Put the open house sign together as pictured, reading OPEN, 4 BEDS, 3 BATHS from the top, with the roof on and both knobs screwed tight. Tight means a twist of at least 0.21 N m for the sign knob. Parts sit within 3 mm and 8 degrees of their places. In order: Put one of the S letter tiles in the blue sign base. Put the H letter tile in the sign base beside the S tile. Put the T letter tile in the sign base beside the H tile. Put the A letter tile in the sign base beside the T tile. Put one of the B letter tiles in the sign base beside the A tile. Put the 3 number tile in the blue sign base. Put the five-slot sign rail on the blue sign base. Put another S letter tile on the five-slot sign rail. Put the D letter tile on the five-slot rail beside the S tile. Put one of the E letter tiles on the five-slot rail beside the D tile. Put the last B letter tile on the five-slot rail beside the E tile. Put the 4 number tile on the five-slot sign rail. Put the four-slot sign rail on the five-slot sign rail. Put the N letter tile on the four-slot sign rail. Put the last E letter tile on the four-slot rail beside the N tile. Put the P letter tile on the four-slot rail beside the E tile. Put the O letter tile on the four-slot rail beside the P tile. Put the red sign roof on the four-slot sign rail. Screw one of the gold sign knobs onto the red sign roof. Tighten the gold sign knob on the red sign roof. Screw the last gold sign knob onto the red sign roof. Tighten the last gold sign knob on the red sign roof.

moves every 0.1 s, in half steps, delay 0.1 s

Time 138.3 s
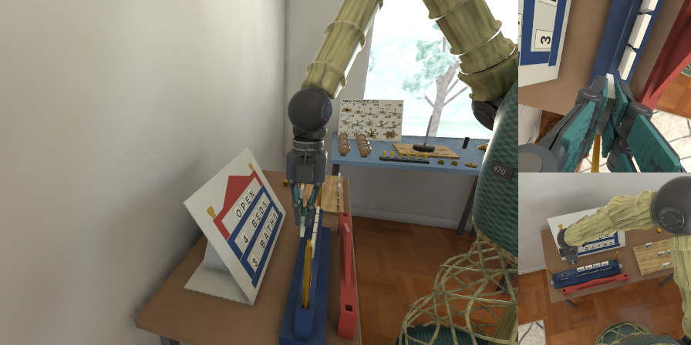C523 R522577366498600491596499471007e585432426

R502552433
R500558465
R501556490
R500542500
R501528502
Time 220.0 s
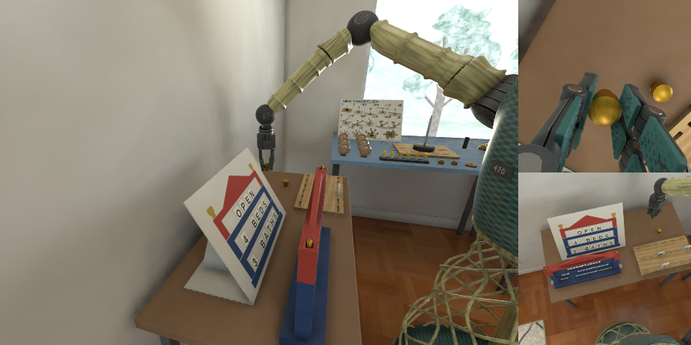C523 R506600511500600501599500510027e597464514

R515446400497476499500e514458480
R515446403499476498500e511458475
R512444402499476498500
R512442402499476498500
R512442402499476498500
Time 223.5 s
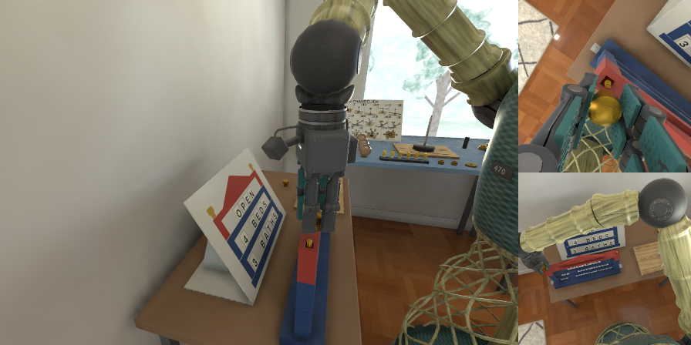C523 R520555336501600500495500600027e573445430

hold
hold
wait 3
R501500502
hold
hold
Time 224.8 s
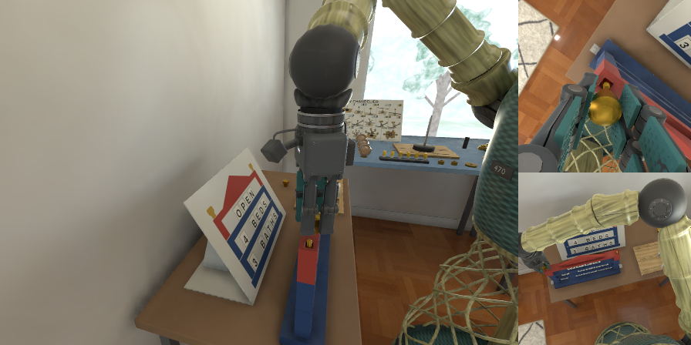C523 R519556336501600500495500600027e572445430

R495508499
R496508500
R498510501
R500510500
R500510500
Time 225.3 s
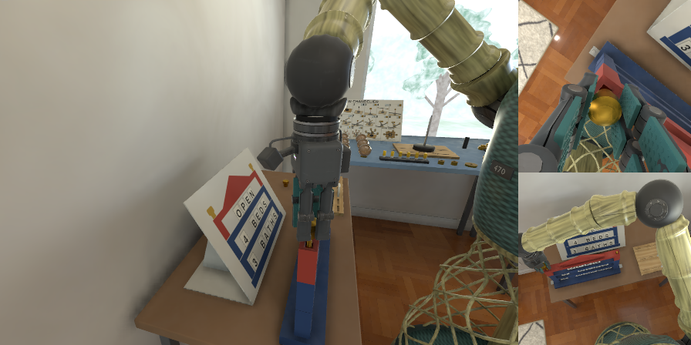C523 R518559336501600500495500600027e571447429

R500510500
R502510499
R502510499
R500510500
R500498500
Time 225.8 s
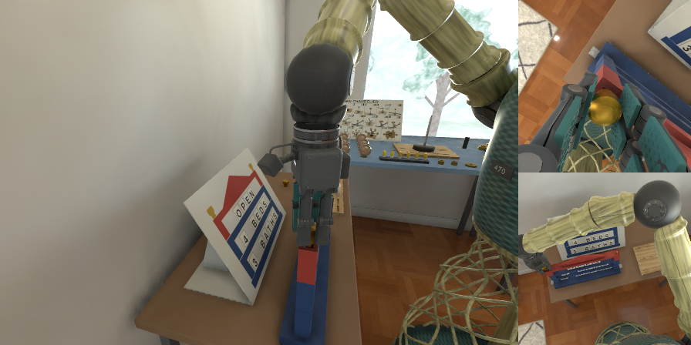C523 R518561336500600500495500600027e570448428

hold
hold
hold
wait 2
R500500500
R502502499
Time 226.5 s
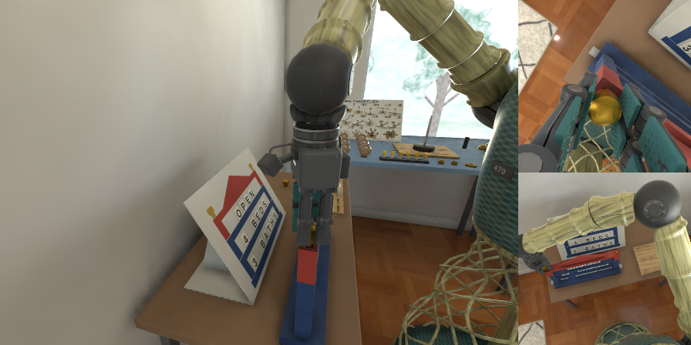C523 R518561336501600500495500600027e570448429

R502504499
R502506499
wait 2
R500506500
hold
R504506500
R503506498
R501506497
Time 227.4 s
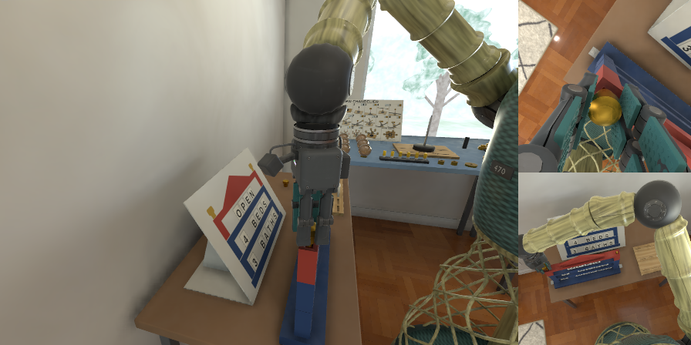C523 R518561336500600500495500600027e570448429

hold
R499506498
R497506499
hold
hold
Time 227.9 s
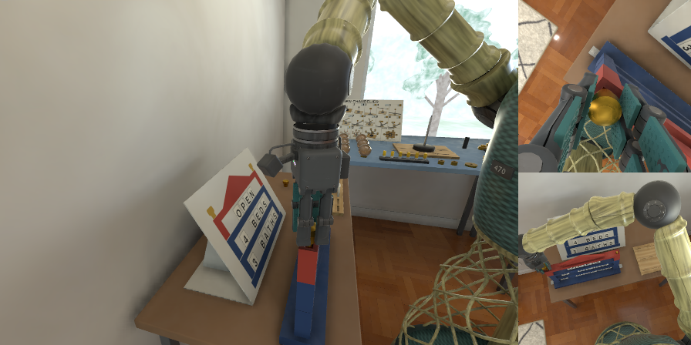C523 R518561336501600500495500600027e570448428

R498504501
R499506503
hold
R501506502
R504506502
hold
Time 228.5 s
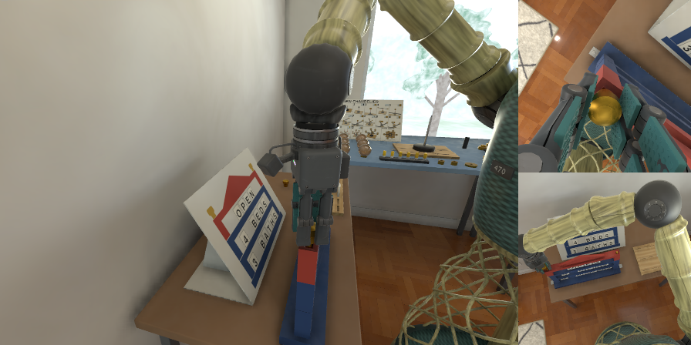C523 R518561336500600499495501600027e570448429

R504506500
hold
hold
R500500500
R500502500
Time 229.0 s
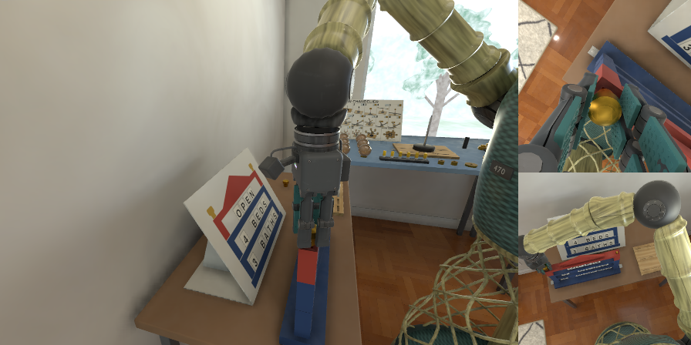C523 R518562336500600500495500600027e570448428

R500506500501500502500
R500510500
hold
R500510500502500499500
hold
R500508500501500497500
R502508499499500498500
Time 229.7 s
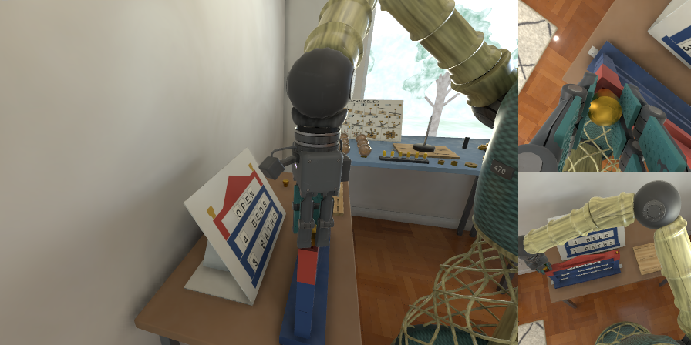C523 R518562336500600500495500600027e570448428

R500506500
hold
R502506499
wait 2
R501506497
hold
R499506498
hold
R497506499
R498506501
hold
R499506503
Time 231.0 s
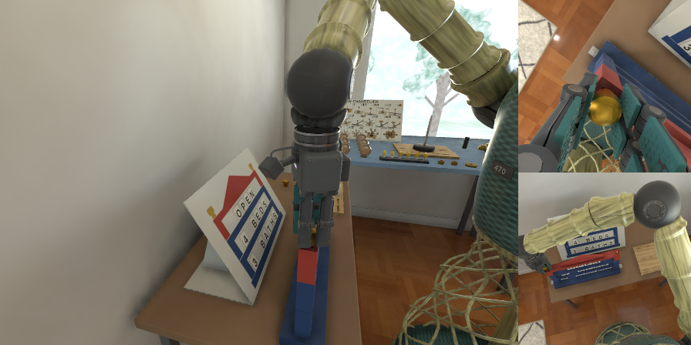C523 R518562336501600500495500600027e570448428

R501506502
R502504503
R504506502
hold
R504506500
R506506499
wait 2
R505506497
R504506495
hold
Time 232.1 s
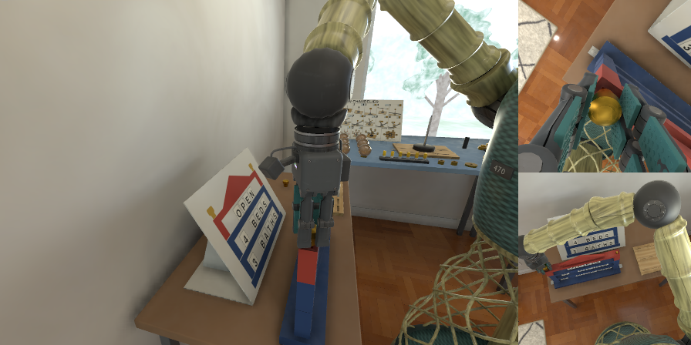C523 R518562336500600500495500600027e570448428

R503506493
R500506493
R499506494
hold
R497504495
R495506496
R499500498500500500500
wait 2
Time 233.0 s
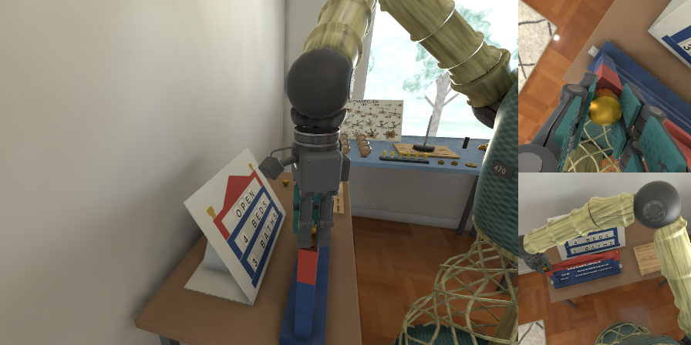C523 R518562336501600500495500600027e570448428

hold
hold
R499500498501546502500
R499502498501592502500
R499502498501610502500
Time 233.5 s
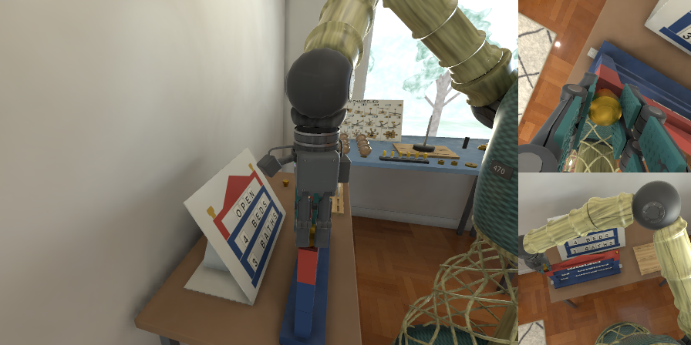C523 R518562336501600500518500598027e571446426

R499502498502610503500
R497502499504610502500
R497502499504610502500
R498502501504604502500
R498500501503596501500e532482448
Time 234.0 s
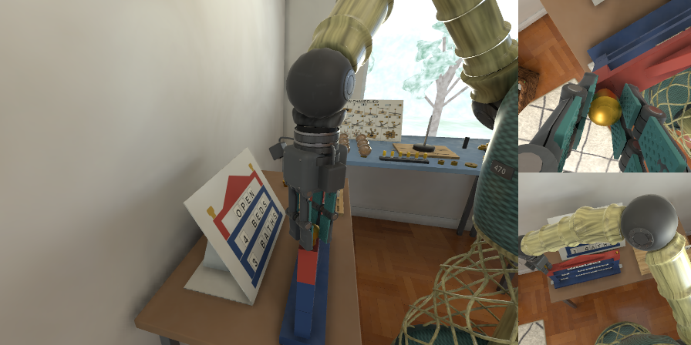C523 R518562336500600499596500527027e585434407

R498500501503592501500e516494472
R498500501503590501500e500502496
R498500501503592501500e496502500
R498500501503592501500e500500496
R498500501503592501500e500500493
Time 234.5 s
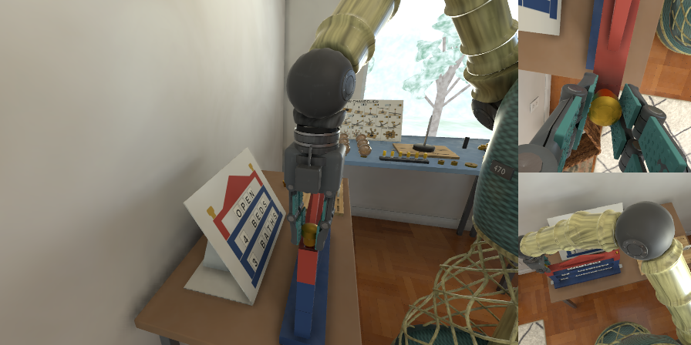C523 R518562336500600499588499452027e587433404

R498500501503592501500e501500495
R498500501503590501500e501500495
R498500501503590501500e501502495
R498500501503592501500e504500491
R498500501503592501500e497502499
